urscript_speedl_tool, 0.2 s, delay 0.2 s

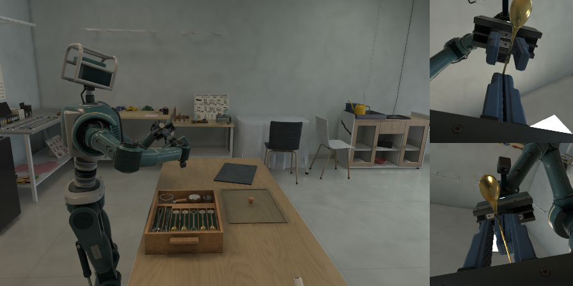R -200 367 1430, -35 -1 94, -82 50 -30, 22. L -220 339 1438, 32 -4 -95, 81 -50 30, 1. Base. Camera 1577, 1 25 97, 100 -2 0

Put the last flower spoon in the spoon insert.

speedl(in_tool([0.000, 0.000, 0.000, 0.00, 0.00, 0.00]), a=5) # right
rq_move(255) # right
speedl(in_tool([0.000, 0.000, 0.000, 0.00, 0.00, 0.00]), a=5) # left
rq_move(254) # left
set_base([0.000, 0.000, 0.00])
